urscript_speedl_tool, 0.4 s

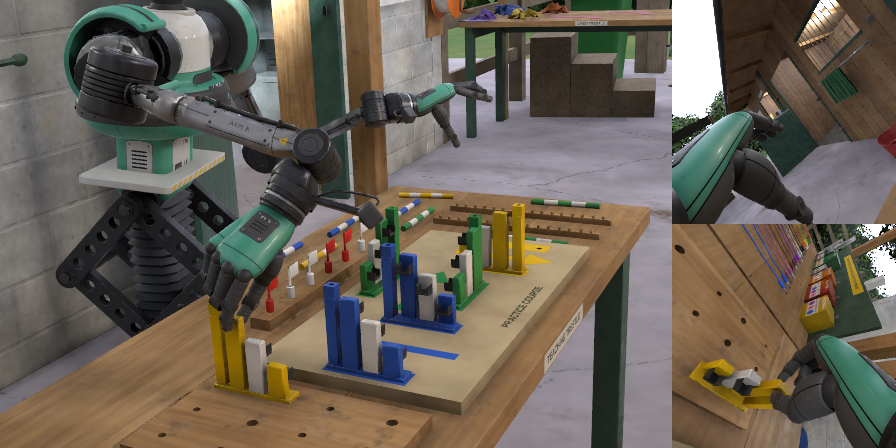R -148 426 1009, -35 92 14, -51 -6 -86, 4, tips 15 33 124, 16 61 125, 6 43 74, -10 40 66, -21 39 59. L 269 376 1908, 72 65 25, -61 76 -22, 96, tips 15 12 123, 21 -106 124, 4 -106 125, -13 -107 122, -28 -104 102. Base. Camera 1345, -2 30 95, 100 6 0

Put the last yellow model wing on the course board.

speedl(in_tool([-0.006, -0.001, -0.012, 0.00, 0.00, 0.00]), a=5) # right
rq_move(255) # right
set_thumb([0.008, 0.071, -0.031]) # right
set_index([0.013, -0.067, -0.031]) # right
set_middle([0.000, 0.000, -0.013]) # right
set_ring([0.000, -0.001, -0.011]) # right
set_little([-0.001, 0.000, -0.009]) # right
speedl(in_tool([0.000, 0.000, 0.000, 0.00, 0.00, 0.00]), a=5) # left
rq_move(0) # left
set_thumb([0.000, 0.000, 0.000]) # left
set_index([0.000, 0.000, 0.000]) # left
set_middle([0.000, 0.000, 0.000]) # left
set_ring([0.000, 0.000, 0.000]) # left
set_little([0.000, 0.000, 0.000]) # left
set_base([0.000, 0.000, 0.000])
